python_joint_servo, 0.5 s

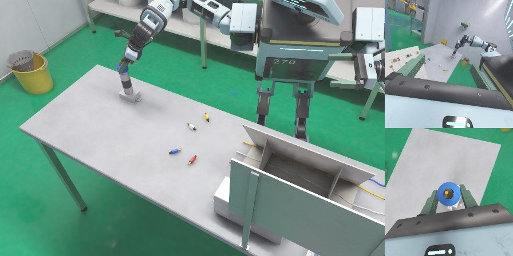R joints 91 126 -68 108 -111 69 73, 233 -773 189, 11 -60 -79, -98 -19 0, 51. L joints 84 32 -19 118 -68 65 -10, 430 70 382, -1 -100 -7, -99 0 14, 110. Torso joints 379. Camera 1354 -200 1073, -66 -16 -74, -17 98 -6
right.servo_j([1.584, 2.196, -1.190, 1.886, -1.940, 1.206, 1.269])
right.gripper.move(0.051)
left.servo_j([1.459, 0.551, -0.327, 2.067, -1.195, 1.129, -0.175])
left.gripper.move(0.110)
torso.move(0.379)

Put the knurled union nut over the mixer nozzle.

right.servo_j([1.507, 2.055, -1.087, 1.805, -1.990, 1.513, 1.638])
right.gripper.move(0.041)
left.servo_j([1.456, 0.551, -0.327, 2.067, -1.195, 1.129, -0.177])
